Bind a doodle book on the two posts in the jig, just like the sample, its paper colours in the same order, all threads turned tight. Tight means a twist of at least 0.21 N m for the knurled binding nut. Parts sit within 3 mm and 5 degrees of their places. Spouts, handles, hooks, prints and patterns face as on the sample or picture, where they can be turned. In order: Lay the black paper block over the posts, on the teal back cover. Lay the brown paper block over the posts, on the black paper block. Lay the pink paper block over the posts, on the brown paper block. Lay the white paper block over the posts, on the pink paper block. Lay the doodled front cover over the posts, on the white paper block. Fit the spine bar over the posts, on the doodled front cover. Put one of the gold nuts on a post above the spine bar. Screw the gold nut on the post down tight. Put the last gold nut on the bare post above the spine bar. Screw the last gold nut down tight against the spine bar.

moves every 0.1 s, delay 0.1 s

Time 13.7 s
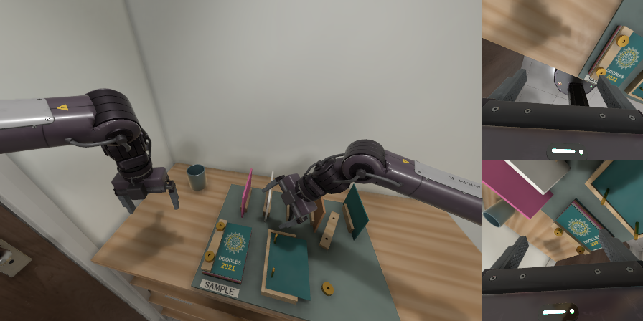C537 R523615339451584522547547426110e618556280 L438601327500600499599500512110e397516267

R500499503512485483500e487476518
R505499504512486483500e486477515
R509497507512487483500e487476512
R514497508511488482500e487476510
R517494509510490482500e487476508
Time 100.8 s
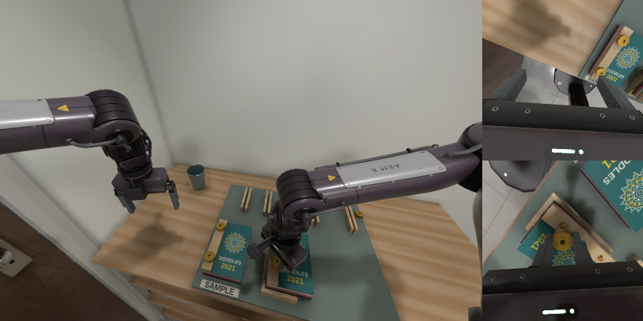C537 R525635305500600500443500582029e592537301 L438602327500600499599500512110e397515267

R496510497
R499507498
R500505499
R500504499
R500502498
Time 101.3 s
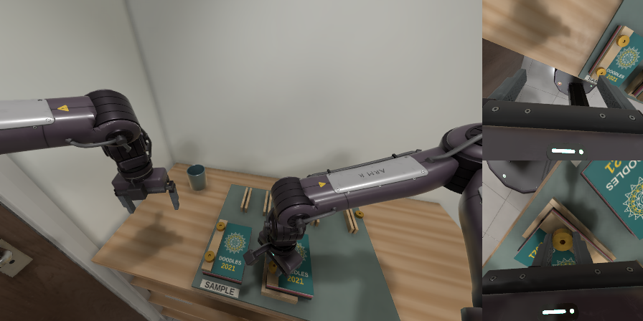C537 R523639305500600500443500582029e590539303 L438602327500600499599500512110e397515267

R500500497
hold
R501500498
R501503498
R500505499
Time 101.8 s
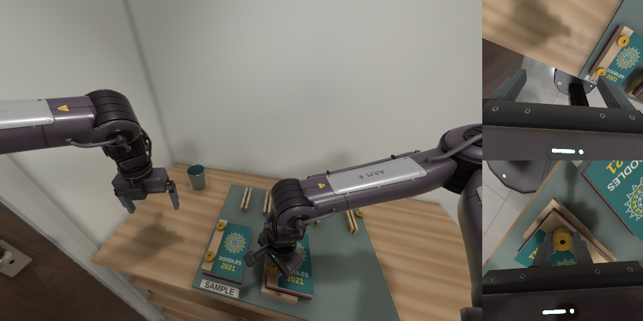C537 R524640305500600500443500582029e590539303 L438602327500600499599500512110e397515267

R500503499
hold
hold
R500501500500522500500
R500501499500543500500
